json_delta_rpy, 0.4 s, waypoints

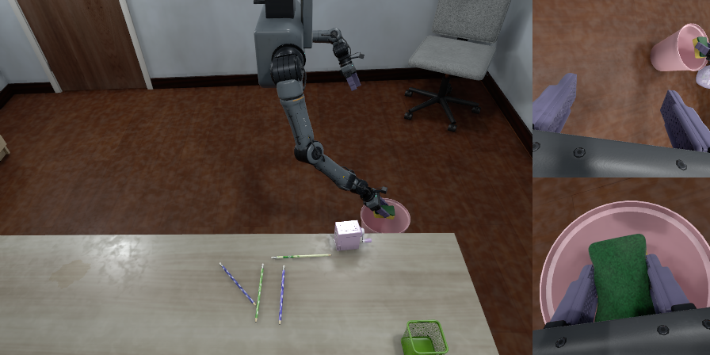R 495 -252 294, 68 -1 -73, -1 -100 0, 54. L 349 349 611, 44 -43 -79, -27 -90 34, 94. Base. Camera 178 -1547 1768, -14 70 -70, 99 12 -7

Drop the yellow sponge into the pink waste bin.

{"right": {"position": {"x": 0.0, "y": 0.3, "z": -0.3}, "rotation": {"roll": 0.0, "pitch": 0.1, "yaw": 0.0}, "grip": 1.00}, "left": {"position": {"x": 0.0, "y": -0.1, "z": 0.0}}}
